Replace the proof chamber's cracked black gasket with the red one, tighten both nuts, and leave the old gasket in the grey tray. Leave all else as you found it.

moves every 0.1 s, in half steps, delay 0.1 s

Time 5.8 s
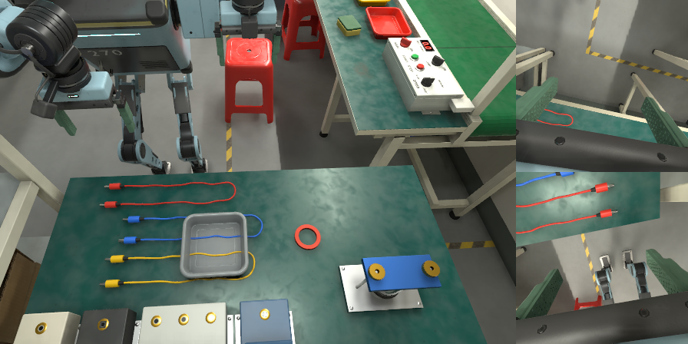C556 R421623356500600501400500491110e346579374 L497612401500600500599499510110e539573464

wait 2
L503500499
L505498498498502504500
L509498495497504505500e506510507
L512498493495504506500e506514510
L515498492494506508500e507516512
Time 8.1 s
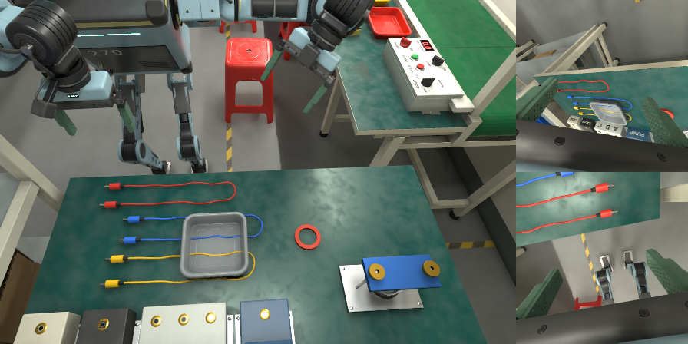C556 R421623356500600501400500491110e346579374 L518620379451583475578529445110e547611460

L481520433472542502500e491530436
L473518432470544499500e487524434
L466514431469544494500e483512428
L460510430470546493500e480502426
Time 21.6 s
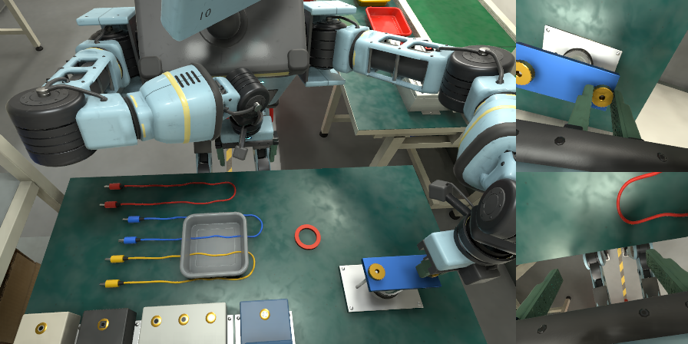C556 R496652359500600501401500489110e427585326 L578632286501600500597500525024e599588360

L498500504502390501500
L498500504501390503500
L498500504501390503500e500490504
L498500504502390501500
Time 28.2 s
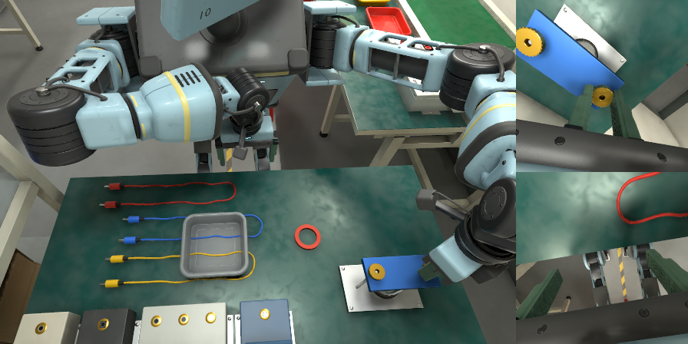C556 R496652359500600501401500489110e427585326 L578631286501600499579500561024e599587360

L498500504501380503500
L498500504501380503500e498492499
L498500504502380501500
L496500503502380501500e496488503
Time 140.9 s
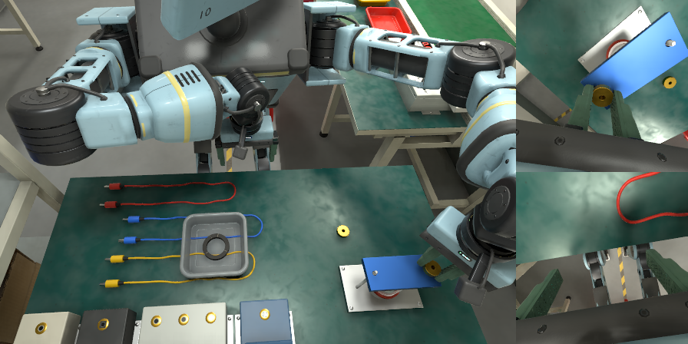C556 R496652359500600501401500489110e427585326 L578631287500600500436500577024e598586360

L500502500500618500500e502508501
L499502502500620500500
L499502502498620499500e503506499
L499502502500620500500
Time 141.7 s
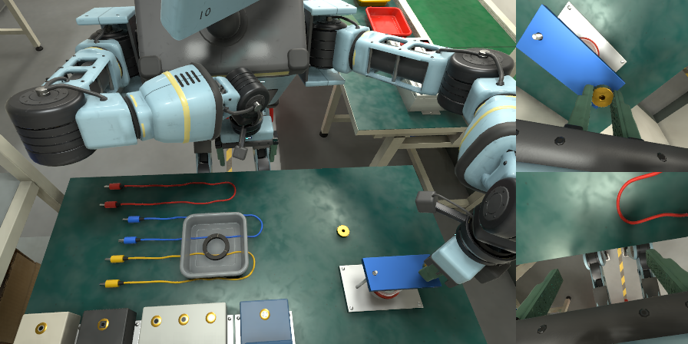C556 R496652359500600501401500489110e427584326 L578631286500600500588500547024e599589360

L500502504500620500500e503508499
L500502504500620500500
L500502504500618500500e502502501
L502502505500614500500
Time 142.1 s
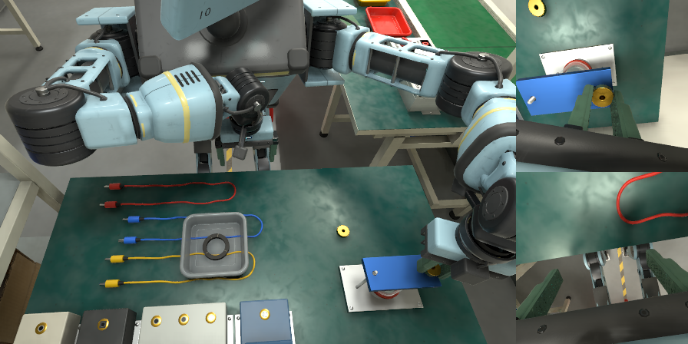C556 R496652359500600501401500489110e427584326 L578631286500600500592500461024e599591359

L502502505500614500500
L502502505500614500500e504506502
L503502504500612500500
L503502504498614499500
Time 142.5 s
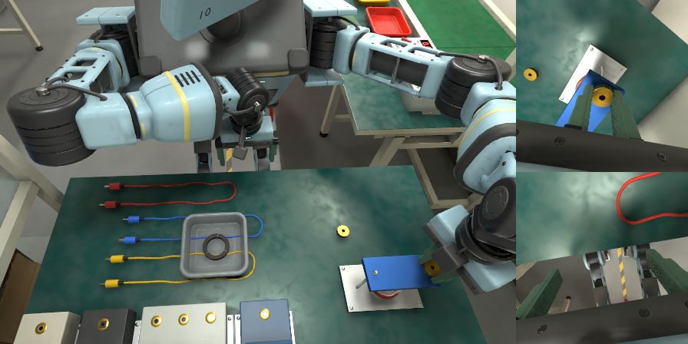C556 R496652359500600501401500489110e427584326 L578631287500600500530500405024e599592359

L503502504498614499500e504504502
L501502503498614499500
L502502501498614499500e502504501
L502502501498614499500
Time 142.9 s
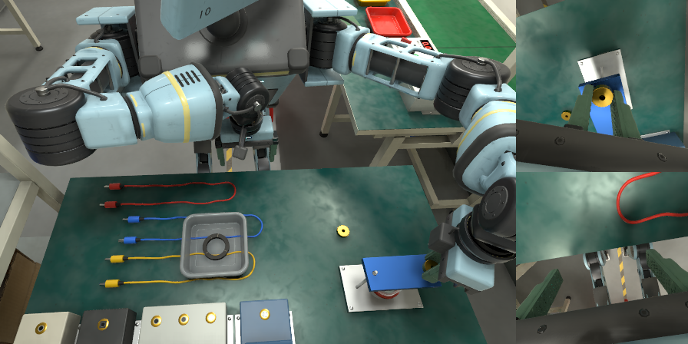C556 R496652359500600501401500489110e427584326 L578631287500600500448500414024e600593359

L502502501498612499500e501502498
L502502501498612499500
L500502500498592499515
L500502500500550500500
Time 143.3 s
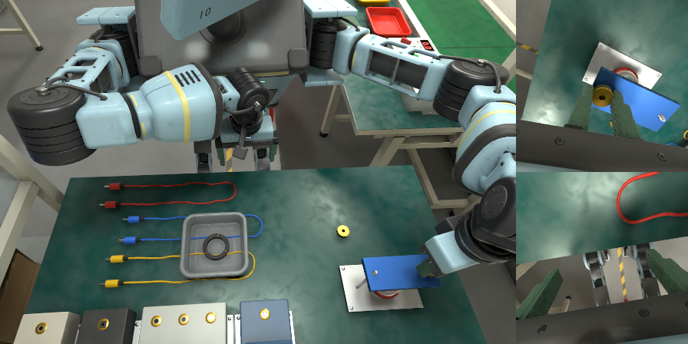C556 R496652359500600501401500489110e427585326 L578631287500600500402500480024e600593359

hold
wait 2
L500500500
hold
hold
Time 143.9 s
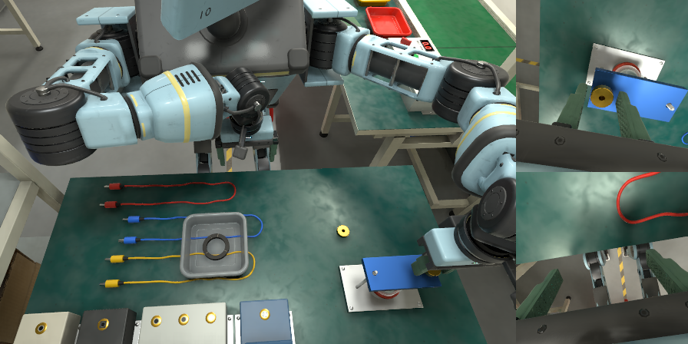C556 R497652359500600501401500489110e427585326 L578631287500600501400500493039e599594358

L500500500500452500500e502494505
L500500500500406500500
L500500500500388500500
L500502500500386500500e502494505
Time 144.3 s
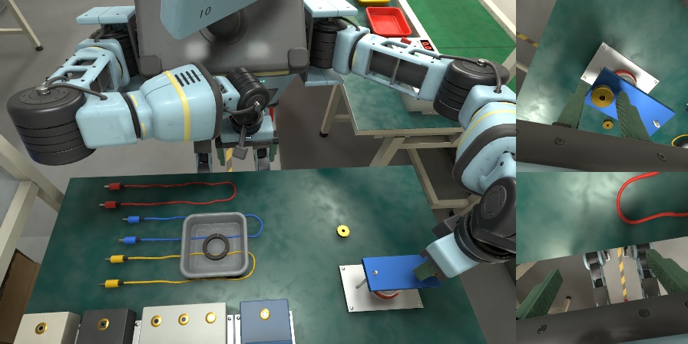C556 R497652359500600501401500489110e427584326 L578631287500600500413500451039e600593359

L500500500500384500500
L500498500502386501500
L500498500502386501500e499496502
L500500500502386501500
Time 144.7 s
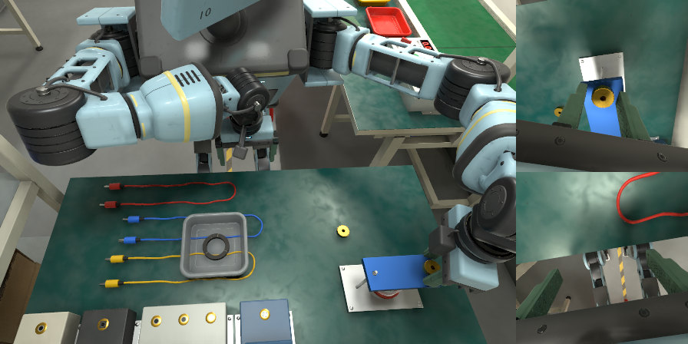C556 R496652359500600501401500489110e427585326 L578631287500600500481500402039e600593359

L500500500500388500500e501494503
L500500500500388500500
L500498500500386500500e499490502
L500502500502386501500
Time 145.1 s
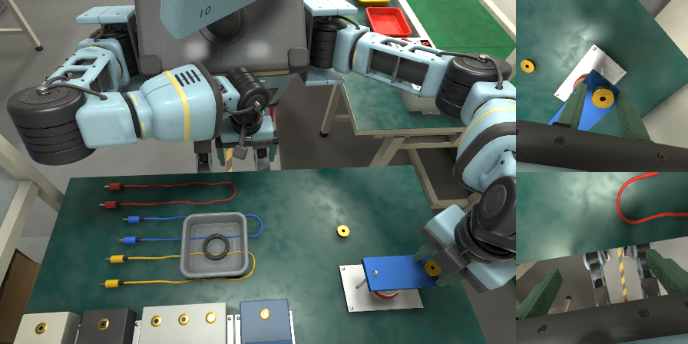C556 R497652359500600501401500489110e427584326 L578631287500600500561500421039e600592359

L500500500502386501500
L500500500502384501500e497490501
L500500500502382501500
L501498498500380500500
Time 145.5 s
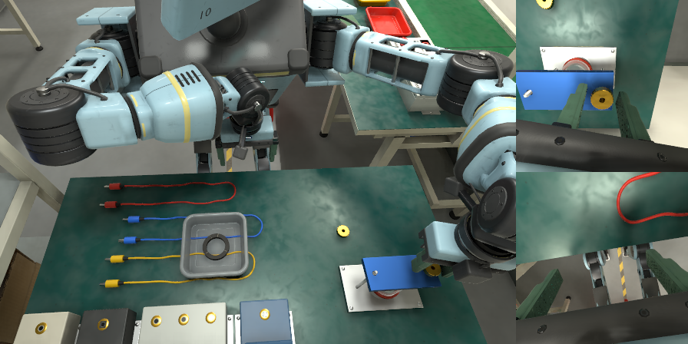C556 R497652359500600501401500489110e427585326 L578631287500600500600500496039e599590360

L500500500500380500500
L500500500502382501500e499494502
L500500500502380501500
L500498500500380500500e500490504
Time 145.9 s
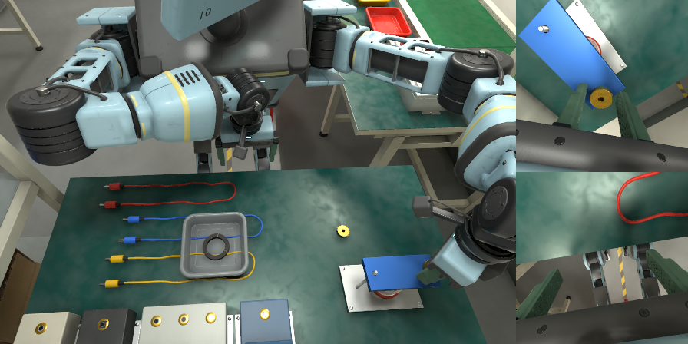C556 R497652359500600501401500489110e427585326 L578631287500600500566500575039e599589360

L500500500500382500500
L500500500500382500500e499492502
L500502500502382501500
L500500500502380501500e496486503
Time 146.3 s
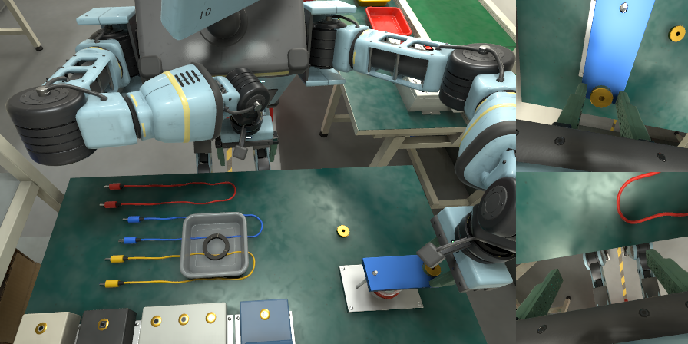C556 R497652359500600501401500489110e427585326 L578631287500600500482500598039e599587360

L500500500500402500461
L500498500500450500500
hold
hold
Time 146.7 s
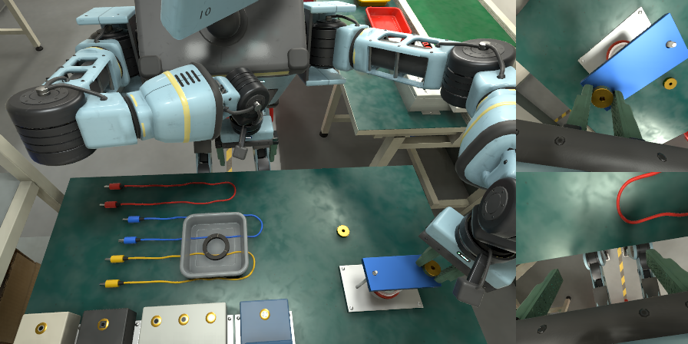C556 R496652359500600501401500489110e427584326 L578631287500600500433500574026e599586360

L500500500500522500500
L500500500500570500500
L500500500500606500500
L502500501500618500500e502506501
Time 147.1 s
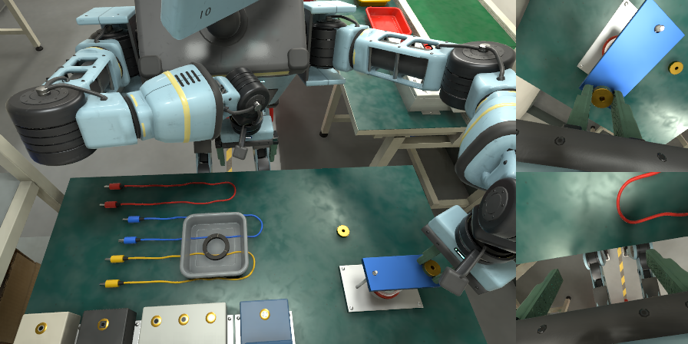C556 R497652359500600501401500489110e427584326 L578631287500600500461500592025e599587360

L500500500498620499500
L500500500498618499500
L499500502497620501500e503504499
L499500502499620502500
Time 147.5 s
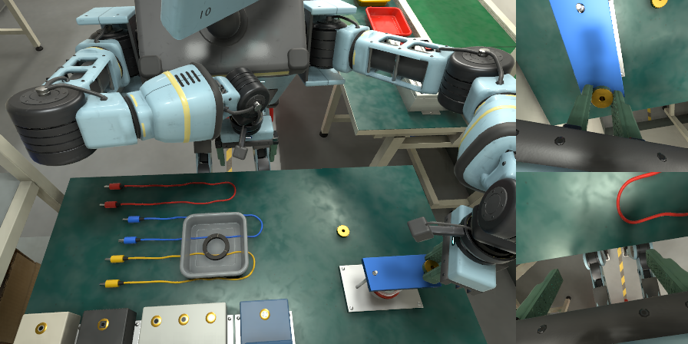C556 R497652359500600501401500489110e427584326 L578631287500600500547500588025e599589360

L499500502500620500500
L499500502498620499500e503506499
L499500502499620502500
L499500502500620500500e502506501
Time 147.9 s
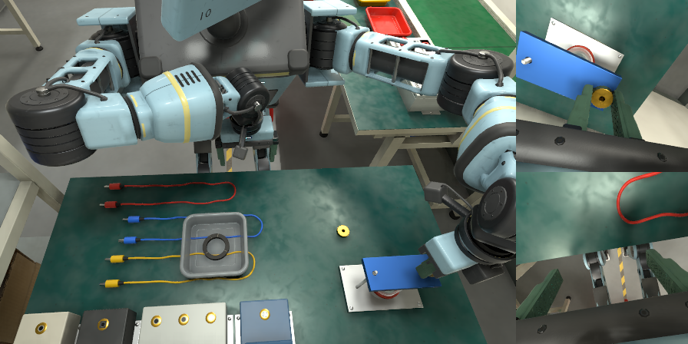C556 R497652359500600501401500489110e427585326 L578631287500600500598500518025e599590360

L499500502500620500500
L499500502500616500500e499502497
L499500502498614499500
L499500502498614499500
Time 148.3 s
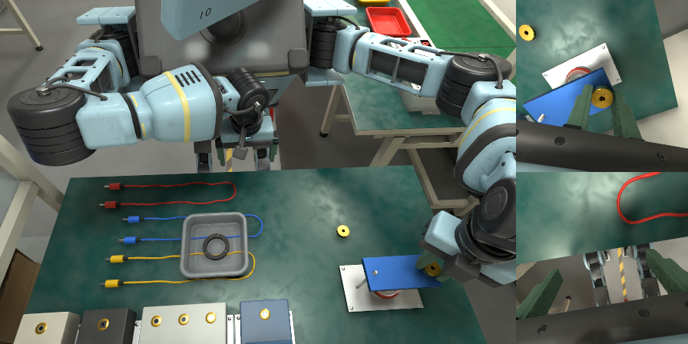C556 R497652359500600501401500489110e427585326 L578631287500600500576500435025e599591359

L499500502500614500500e500502500
L499500502500614500500
L499500502498614499500
L499500502498614499500e502502501
